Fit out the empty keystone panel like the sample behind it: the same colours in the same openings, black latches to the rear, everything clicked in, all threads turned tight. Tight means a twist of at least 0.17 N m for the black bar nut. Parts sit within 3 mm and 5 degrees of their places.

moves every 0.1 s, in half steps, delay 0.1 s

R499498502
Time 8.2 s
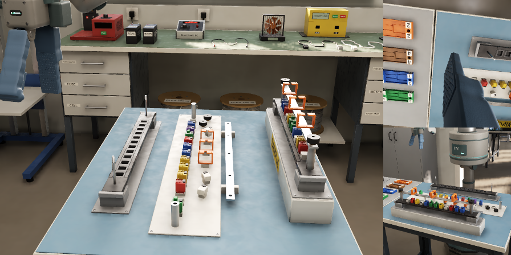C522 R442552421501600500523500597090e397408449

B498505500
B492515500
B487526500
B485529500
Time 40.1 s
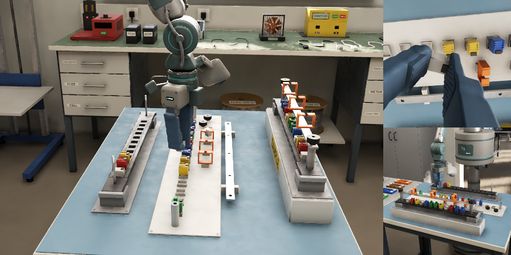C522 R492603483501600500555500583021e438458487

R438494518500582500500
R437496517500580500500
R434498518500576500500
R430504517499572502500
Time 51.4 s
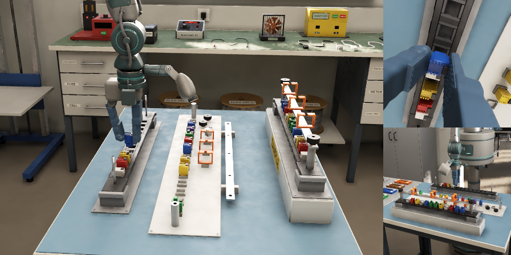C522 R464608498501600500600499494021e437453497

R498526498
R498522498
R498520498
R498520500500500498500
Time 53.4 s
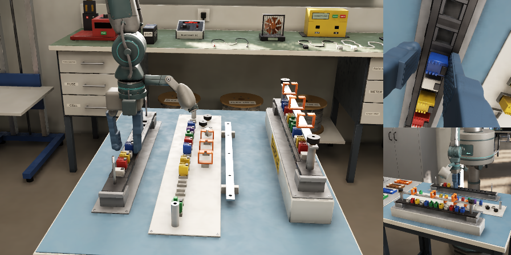C522 R464614499501600500600499494033e438458497

hold
hold
hold
R498474498
R498446498
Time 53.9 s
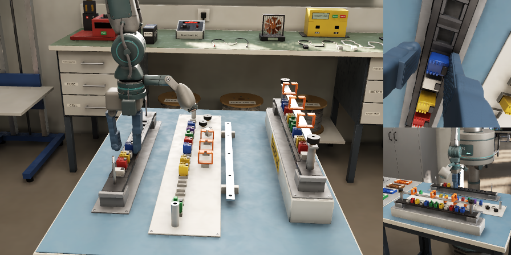C522 R464613498501600500600499494033e438456497

R503422488
R512418471
R531434444
R543460421
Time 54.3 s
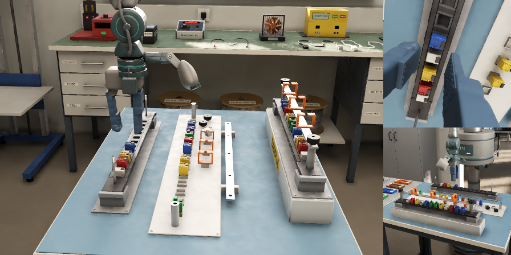C522 R468597492501600500600499495033e433444492

R551480409
R551490407
R551494407
R551496407
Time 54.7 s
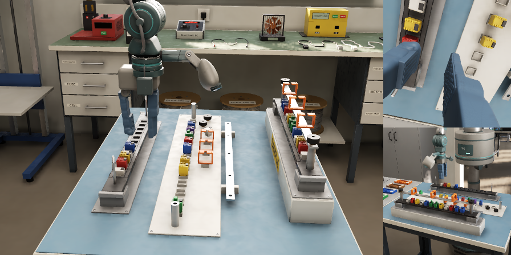C522 R481594470501600500600499494033e433447479

R551500407
R551506407
R549518411
R546532418
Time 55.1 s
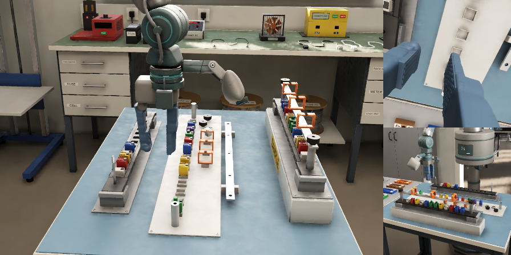C522 R492598451500600500600500495033e434456468

R535552436
R524564457
R511560479
R504544494
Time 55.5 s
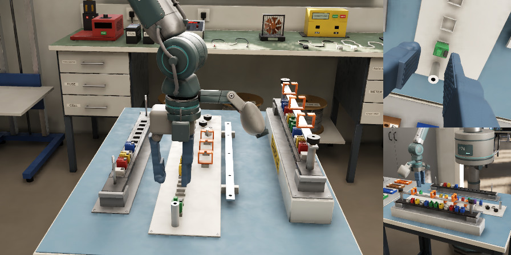C522 R497610442500600500600500494033e436472462

R498522502
R498506502
hold
hold
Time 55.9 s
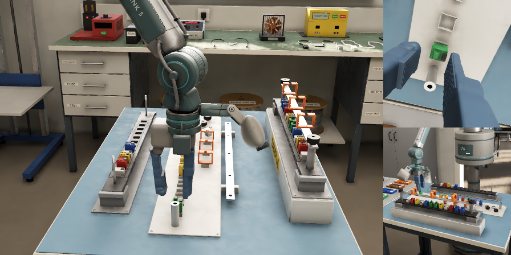C522 R497612442501600500600499494033e437475461

hold
R498498504
hold
R498498504
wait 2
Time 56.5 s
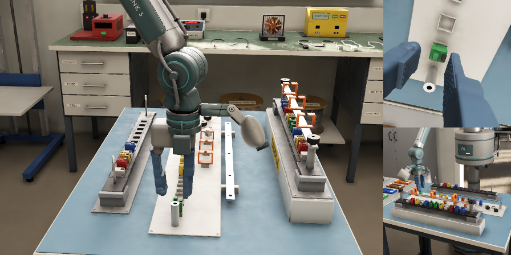C522 R497612443501600500600499494033e437475462

hold
R496514500
R496530500
R494538500
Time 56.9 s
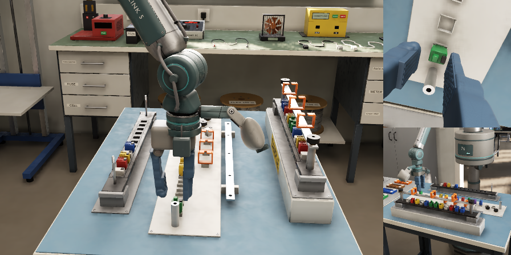C522 R496616443501600500600499494033e437478462

R496532500
R496518502
hold
hold
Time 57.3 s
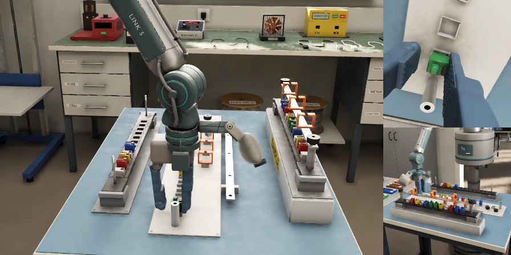C522 R496621443501600500600499494033e438482461

R498496500500500500467
hold
hold
hold
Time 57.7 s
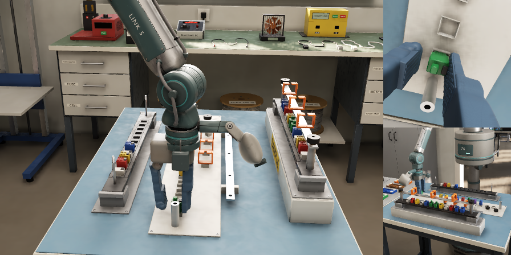C522 R496620443501600500600499494021e438482461

hold
hold
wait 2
R496474504
R494450508
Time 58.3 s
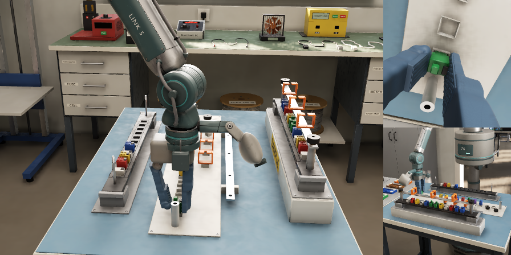C522 R496619443501600500600499494021e437481461

R487428525
R476424543
R466434566
R459454581
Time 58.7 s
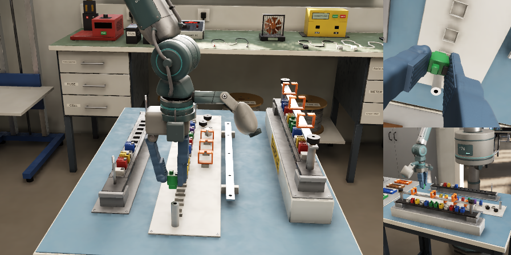C522 R492605451502600500600498494021e436463466

R455472589
R453484593
R451492593
R451494593
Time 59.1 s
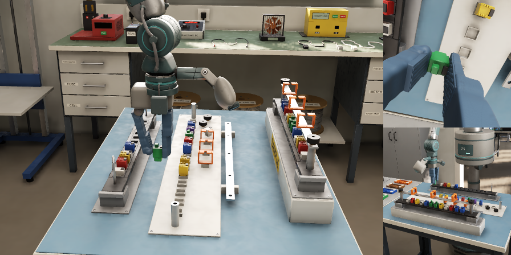C522 R481601473501600499600499494021e435453478

R451496593
R451498593
R451502593
R453504591
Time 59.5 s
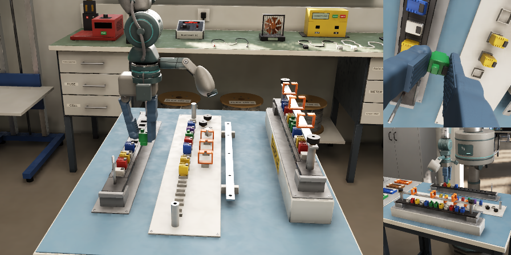C522 R472601490501600499600499494021e435449491

R459510581
R464518568
R475528546
R485528523
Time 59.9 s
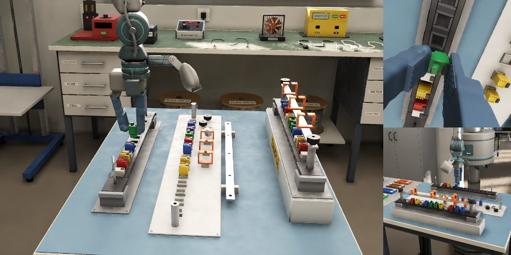C522 R465605505501600499600499494021e435450502

R492518506
R496504500
hold
hold
hold
